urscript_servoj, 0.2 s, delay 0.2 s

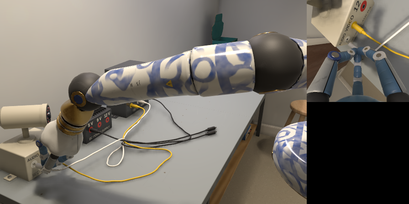R joints -62 80 -65 61 -118 -40 10, 693 351 56, 56 0 -83, -83 1 -56, 0, tips 0 -6 145, 7 2 146, -5 2 146. Torso joints 539. Base. Camera 187 771 455, 44 -82 -36, -88 -47 1
servoj([-1.0895, 1.3935, -1.1310, 1.0686, -2.0516, -0.6956, 0.1789])
rq_move(255)
set_thumb([0.000, -0.006, 0.145])
set_index([0.007, 0.002, 0.146])
set_middle([-0.005, 0.002, 0.146])
set_torso([0.539])
set_base([0.000, 0.000, 0.0000])

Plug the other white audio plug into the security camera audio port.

servoj([-1.0936, 1.4244, -1.1684, 1.0308, -2.0761, -0.7401, 0.2876])
rq_move(206)
set_thumb([0.000, 0.014, 0.131])
set_index([-0.022, -0.013, 0.122])
set_middle([0.022, -0.013, 0.122])
set_base([0.000, 0.000, 0.0002])
